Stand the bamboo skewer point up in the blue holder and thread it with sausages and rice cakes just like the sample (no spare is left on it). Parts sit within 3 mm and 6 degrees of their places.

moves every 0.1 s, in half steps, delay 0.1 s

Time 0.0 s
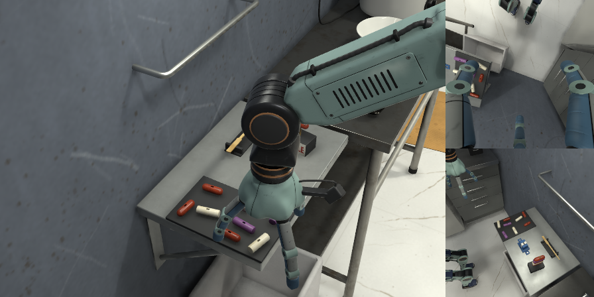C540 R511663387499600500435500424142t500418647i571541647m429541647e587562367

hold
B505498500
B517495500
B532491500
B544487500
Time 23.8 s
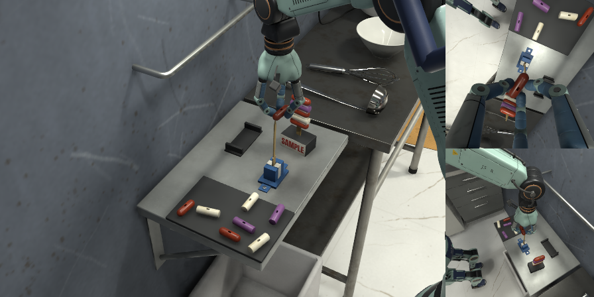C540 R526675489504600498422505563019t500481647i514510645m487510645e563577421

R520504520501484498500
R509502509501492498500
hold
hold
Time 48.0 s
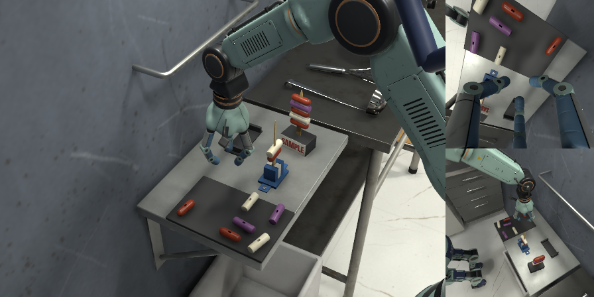C540 R491698471495600504419494559038t500472646i523514647m476513646e547586420

R430554455503504508500
R431552458503504508500
R439546461503504508500
R451536469501504507500
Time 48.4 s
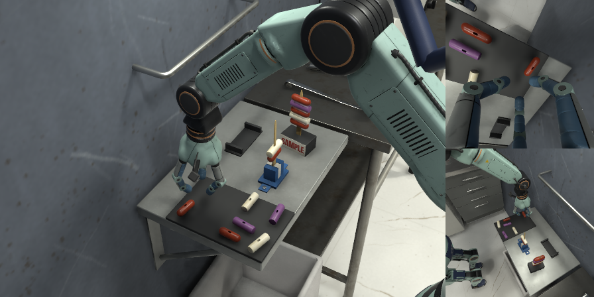C540 R475709462490599506422489561038t500472646i523514647m476513646e537592419

R466526478
R480516486501502503500
R492508494
hold
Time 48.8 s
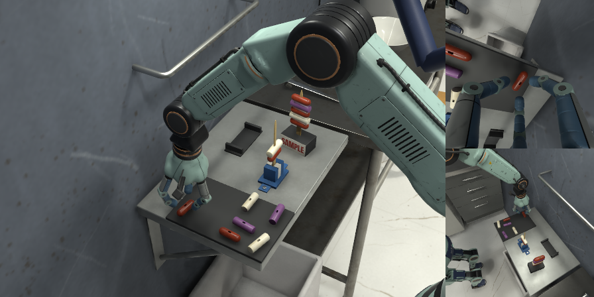C540 R470713459489599507423487562038t500472646i523514647m476513646e534595418

hold
hold
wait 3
R494512513498500495500
R489524524493502490500
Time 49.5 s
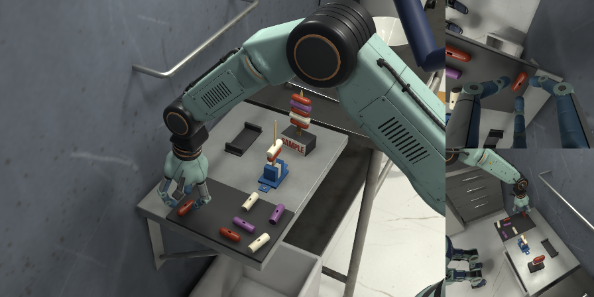C540 R470714460490599506423488562038t500472646i523514647m476513646e533597419

R489534519491502487500
R492534512492500488500
R498528505495500491500
R499518502496500494500
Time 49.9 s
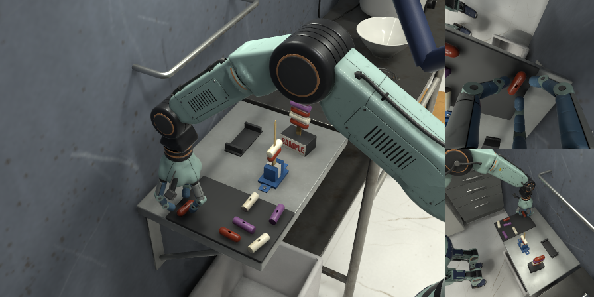C540 R468721463498600501423498563038t500472646i523514647m476513646e528607423

R500510500
hold
hold
Rt500504500i495497499m504498500
hold
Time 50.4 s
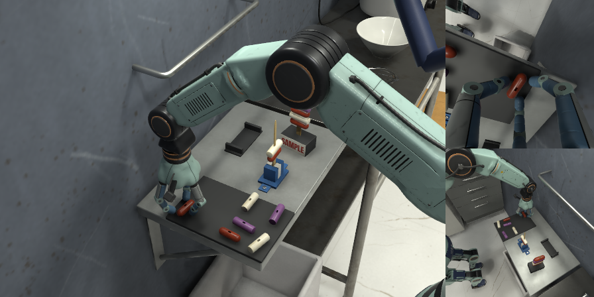C540 R468722462500600500423500563038t500473646i523513647m476513646e527608424

Rt500504500i495497500
Rt500504500i496498500m504498500
Rt500504500i496498500
Rt500504500i496498500m504498500
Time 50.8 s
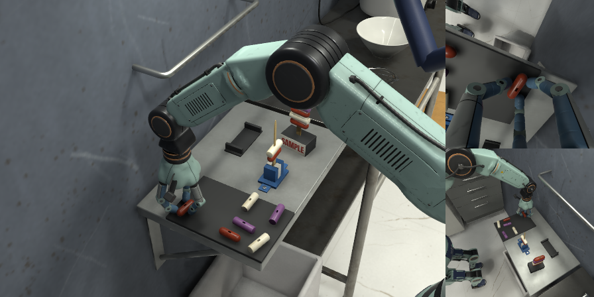C540 R468722463500600500423500563028t500477646i518510647m480511646e527608424

Rt500499500i500499500m504498500
Ri501500500m504497500
Rm504497500
Rm502498500
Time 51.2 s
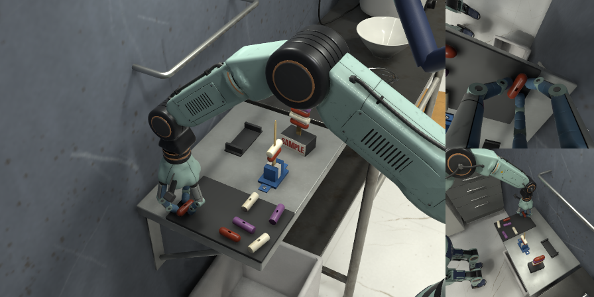C540 R468722463500600500423500563024t500477647i517510647m484510647e527608424

Rt500505498i495497498m503498498
Rt500508498i492495497m505496497
Rt500507498
Ri496496498
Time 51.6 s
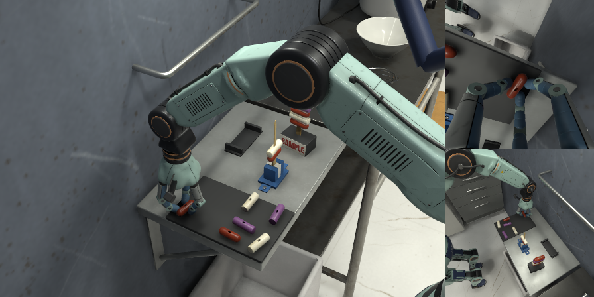C540 R468722462500600500423500563020t500478646i514509646m487509646e527608424

Ri499497499
Ri497497498m504496498
hold
R502498501
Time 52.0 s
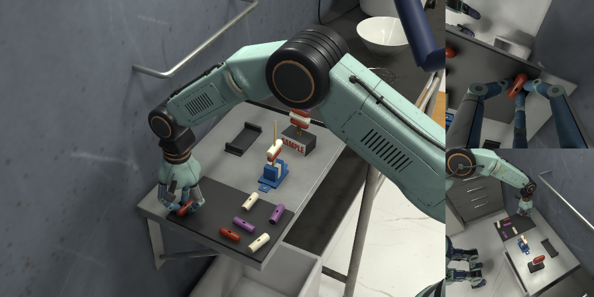C540 R468722462500600500423500563017t500479647i512509645m488508645e527608424

R502480501504500506500
R507458503507500510500
R527438512506500507500
R548428524503500503500
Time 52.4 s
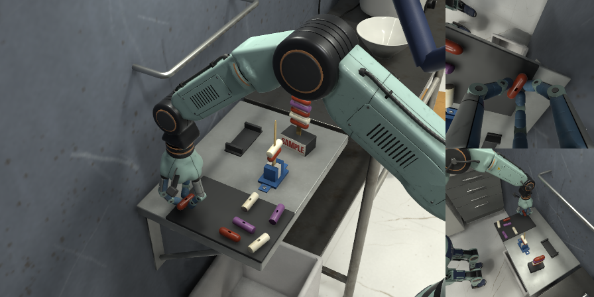C540 R470716463495600503423495563017t500479647i512509645m489508645e530603422

R562420533
R568420535498498499500
R569422536497498497500
R569424538498498495500
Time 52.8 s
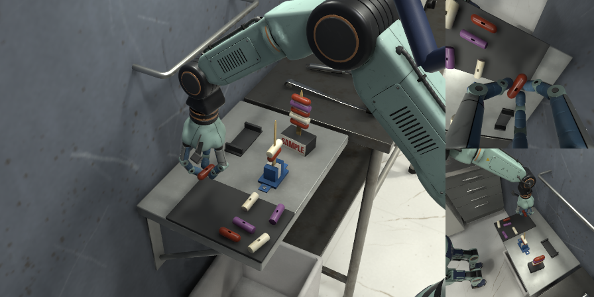C540 R485696471495600503422494562017t500479647i512509645m489508645e544587421

R570424539496496494500i498496499m502496498
R573426538496496494500
R574432540496496494500
R579440543497494492500
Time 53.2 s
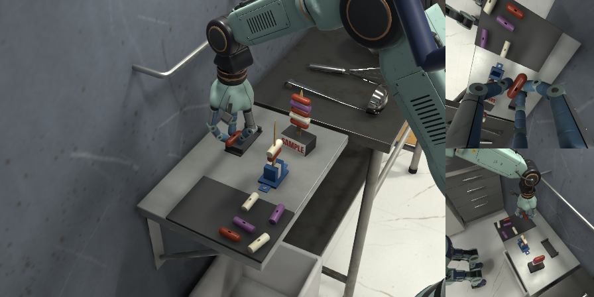C540 R502680480498600501420498560017t500478647i512508645m489508645e555580420

R584454547495492491500
R588470549495492491500
R582492546495494491500
R570508539497494492500
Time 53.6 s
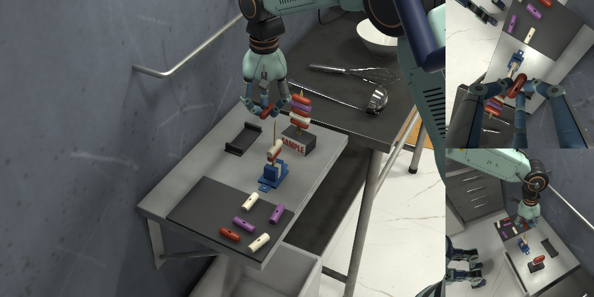C540 R518673489503600498417503556017t500478647i512508645m489508645e560578422

R549512527499496493500
R528510515498498495500
R512506508
hold
